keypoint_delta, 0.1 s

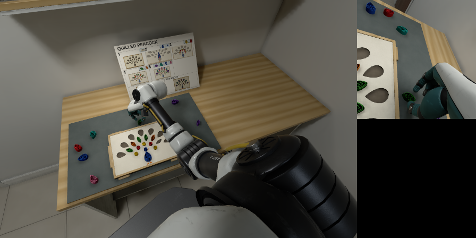R -189 658 496, 1 100 0, -98 1 20, 10, tips 15 29 124, 15 65 125, 6 43 74, -10 40 66, -22 39 59. Base. Head -40 52. Camera 700, 1 80 60, 100 -1 0

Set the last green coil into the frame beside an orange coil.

R499501499505500499496500502t500498500i500502500m500500500r500500499l500500499 B500500500
